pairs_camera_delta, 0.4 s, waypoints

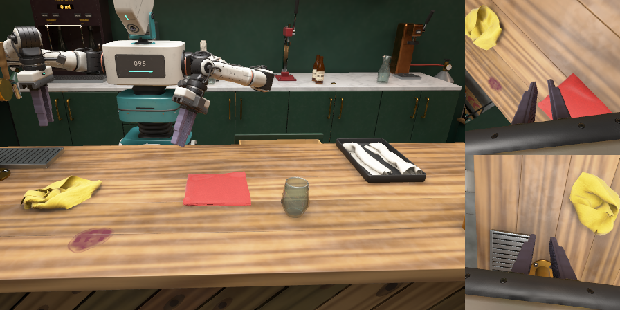R -611 -114 1120, -1 91 41, 5 41 -91, 29. L -178 -43 1121, -31 95 -3, 55 20 81, 22. Base. Camera 1463, 1 -91 -40

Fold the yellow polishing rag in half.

R: position x=+0 y=+0 z=+0 rotation rx=+0.0 ry=+0.0 rz=-0.1 | L: position x=-133 y=+13 z=-37 rotation rx=-13.5 ry=+21.9 rz=+5.3 | base forward=+0 left=+0 turn_left=+0.0
